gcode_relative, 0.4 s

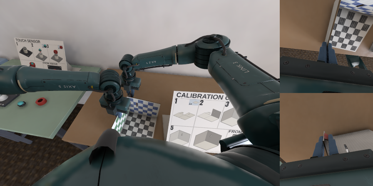R 498 -68 112, 1 -1 -100, -51 -86 0, 13. L 361 16 140, 2 3 -100, -51 -86 -3, 2. Base. Camera 104 -20 562, 65 -17 -74, -25 -97 0

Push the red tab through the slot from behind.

T1 G91 G1 X-0.7 Y0.2 Z0.3 A-0.1 B-0.2 C-0.1 S11.9
T2 G91 G1 X0.0 Y0.0 Z0.0 A0.0 B0.0 C0.0 S0.0
